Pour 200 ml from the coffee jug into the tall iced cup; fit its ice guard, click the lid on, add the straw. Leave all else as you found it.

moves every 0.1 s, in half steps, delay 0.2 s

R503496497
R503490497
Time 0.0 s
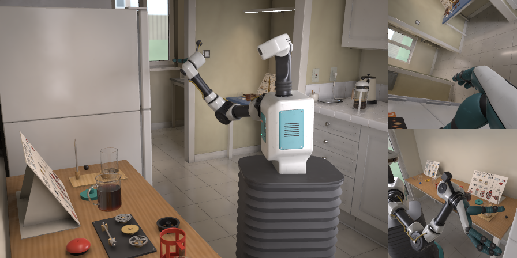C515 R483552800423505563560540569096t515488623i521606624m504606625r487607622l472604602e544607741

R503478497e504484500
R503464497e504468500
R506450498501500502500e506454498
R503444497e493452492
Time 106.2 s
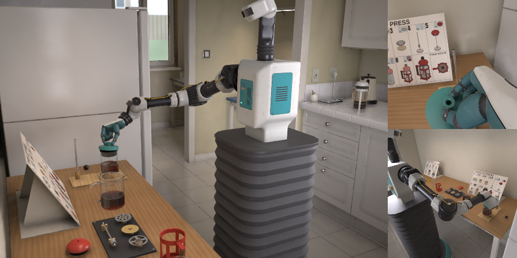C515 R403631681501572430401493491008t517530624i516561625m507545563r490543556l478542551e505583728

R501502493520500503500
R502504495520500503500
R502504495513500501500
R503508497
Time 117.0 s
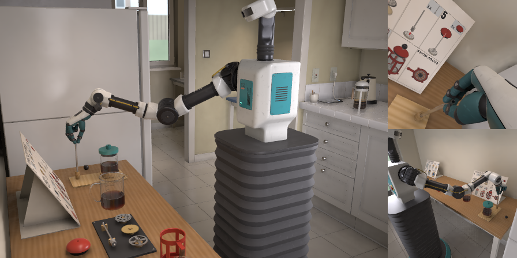C515 R369624669494600499407494465000t516538625i523552626m506553626r490541562l479540556e473591674

R504456499
R504438499
R504438500
R504442500
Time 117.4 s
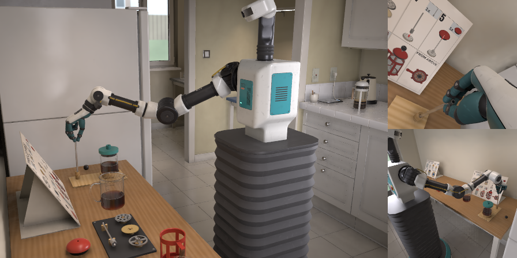C515 R369619669494600499407494465000t516538625i523552626m506553626r490541562l479540556e472589674

R504452500
R504472499
hold
hold
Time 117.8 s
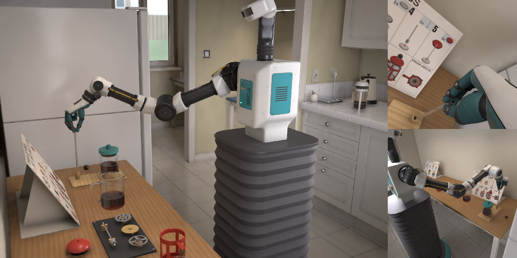C515 R369610669494600499407494465000t516538625i523552626m506553626r490541562l479540556e470586674

hold
R504472499
R504446499
R504416500
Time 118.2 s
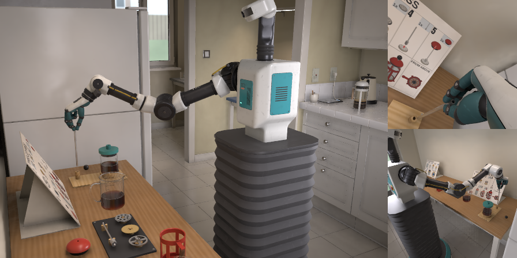C515 R369609669494600499407494465000t516538625i523552626m506553626r490541562l479540556e470586674

R509404501
R521400504
R536410509
R558436516
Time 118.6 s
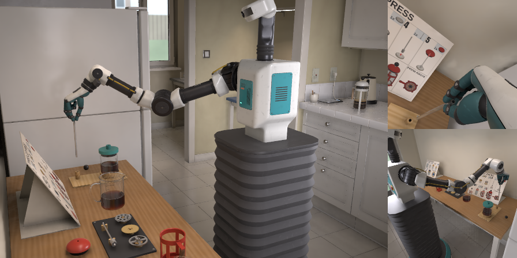C515 R370593669494600499407494465000t516538625i523552626m506553626r490541562l479540556e467579674

R574464522
R584488527
R586498526
R585502524499500498500
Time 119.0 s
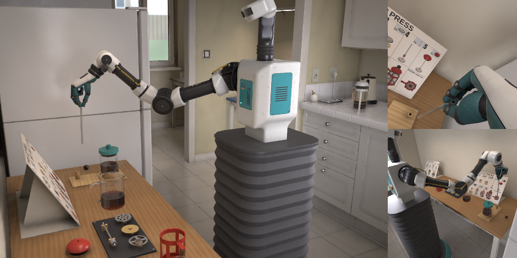C515 R381582673493600500406493465000t516538625i523552626m506553626r490541562l479540556e472584685

R582504521
R569502517
R554502511
R531500503
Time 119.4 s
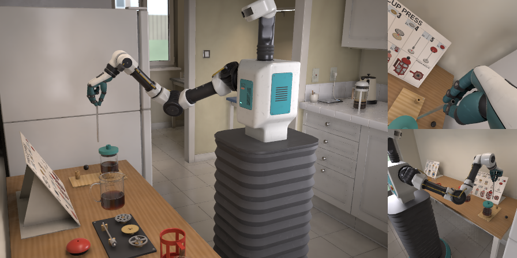C515 R397583678493600500406494465000t516538625i523552626m506553626r490541562l479540556e484586707

hold
hold
hold
hold
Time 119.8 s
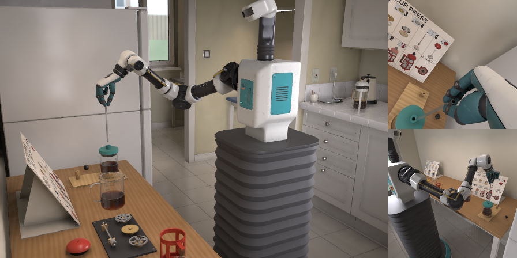C515 R402584679494600499406494465000t516538625i523552626m506553626r490541562l479540556e488583714

R502496499
hold
R505500496
R509504494
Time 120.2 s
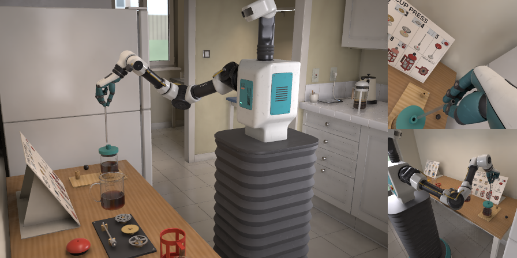C515 R402584679494600499406494465000t516538625i523552626m506553626r490541562l479540556e488583714

R512506491
R510504494
R509504494
R503502497
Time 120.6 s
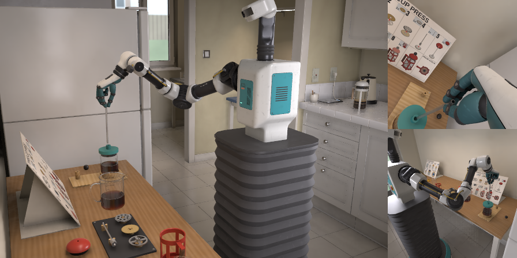C515 R403585678494600499406494465000t516538625i523552626m506553626r490541562l479540556e490582716

R501506497
R501510497
R502514499
R502512499
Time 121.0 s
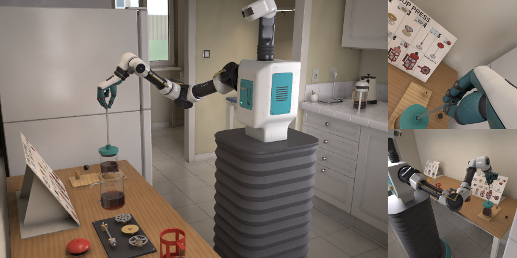C515 R404587678494600499406494465000t516538625i523552626m506553626r490541562l479540556e491582718

R502508499
hold
hold
hold
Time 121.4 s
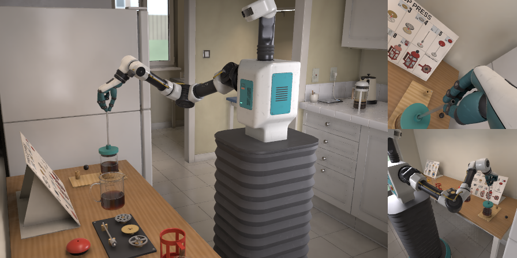C515 R404590679494600499406494465000t516538625i523552626m506553626r490541562l479540556e492582719

hold
hold
R499498496
hold
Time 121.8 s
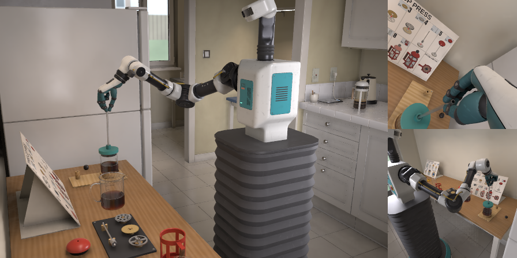C515 R404590678494600499406494465000t516538625i523552626m506553626r490541562l479540556e492582719

hold
hold
R503512501
R502530506
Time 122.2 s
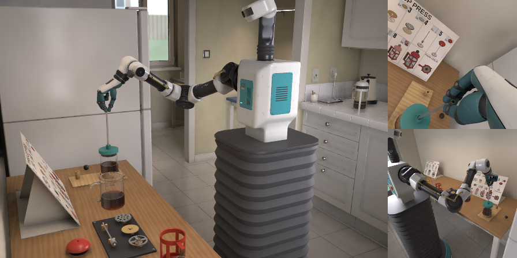C515 R403590678494600499406494465000t516538625i523552626m506553626r490541562l479540556e492583718

R501546504
R501554502
R501560497
R501562497
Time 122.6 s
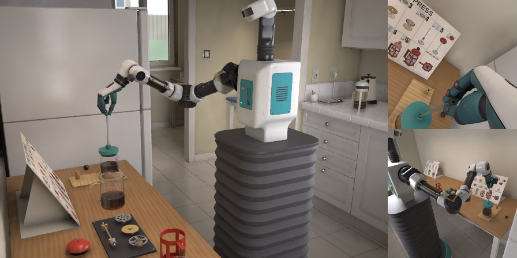C515 R404597679494600499406494465000t516538625i523552626m506553626r490541562l479540556e495583721

R501562497
R501562497
R501560497
R501558497
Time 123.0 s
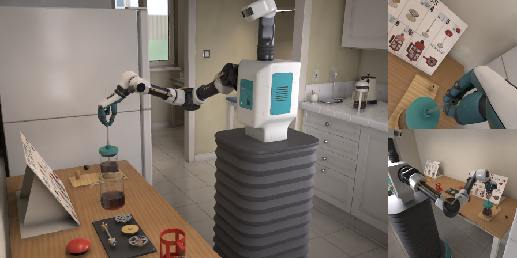C515 R403610679494600499406494465000t516538625i523552626m506553626r490541562l479540556e499588720

R502546499
R503532497
R502516499
hold
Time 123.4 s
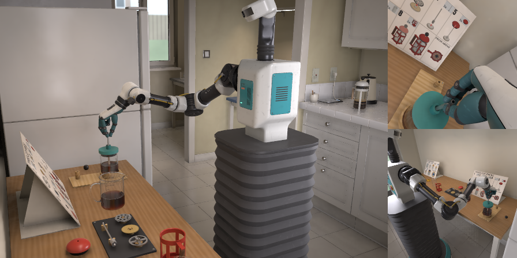C515 R403621679494600499406494465000t516538625i523552626m506553626r490541562l479540556e501594718

hold
R503496497
hold
Rt500503499i500499499m500499499
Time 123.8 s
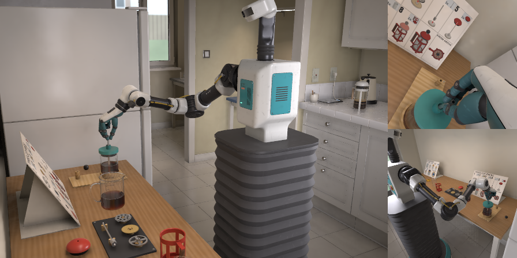C515 R403623679494600499406494465000t516538625i523552626m506553626r490541562l479540556e501595718

Rt500498499i501508501m500505499r500500502l500499501
Rt500492500i501511500m500511500l500500502
Rt499490500i501511501m500511500r500500502l500500502
Ri500508499m500508500r500500502l500500502
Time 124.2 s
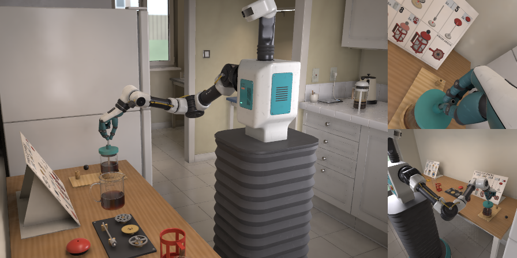C515 R404623679494600499406494465004t516537624i524556626m506556625r490541563l478540556e502595718

Rt500496500i499504499r500500502
hold
hold
R501486497t500499500m500501500l501499501
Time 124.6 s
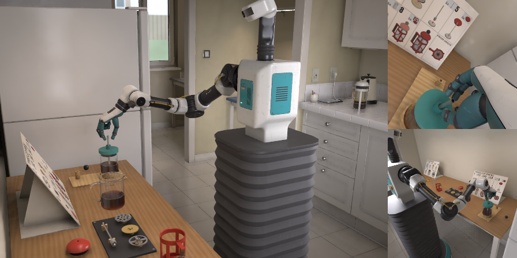C515 R404623679494600499406494465022t515528624i524565625m506565625r490541565l478540559e501595718

R501464497
R500442500t500498500i500501500m500501500
R501430502499500498500t500499500
R497426510492504497500t500498500i500503500m500502500
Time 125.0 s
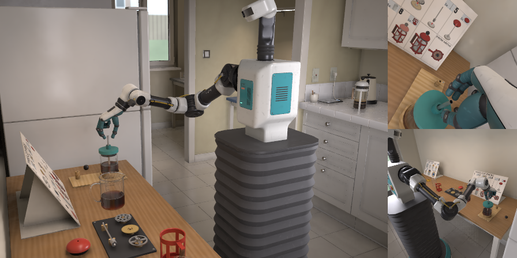C515 R403619679494600499406494465024t515528624i523566625m507566625r490541566l479539560e500591719

R493426520484508491500t500498500
R489434532476510488500t500497500i500503500m500503500
R487446538471512488500
R486454540470512488500t500497500i500503500m500503500
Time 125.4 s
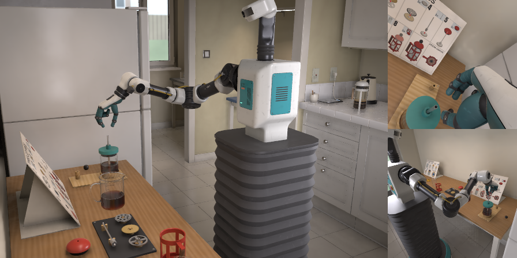C515 R402605682498600492405495469028t515525624i524569625m507568625r490541566l479539560e498579724

R485458538470512488500
R487462533474512489500t500498500i500502500m500502500
R491470527478510489500
R496480517486506493500
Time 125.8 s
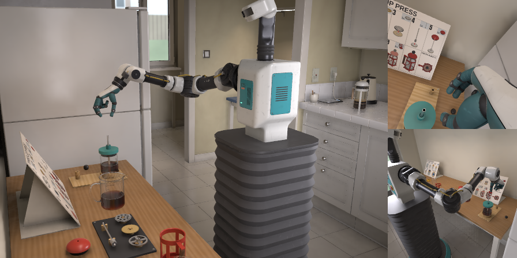C515 R399596689504596471403498478034t515522624i524572625m507572625r490541566l479539560e497570727

hold
hold
hold
hold
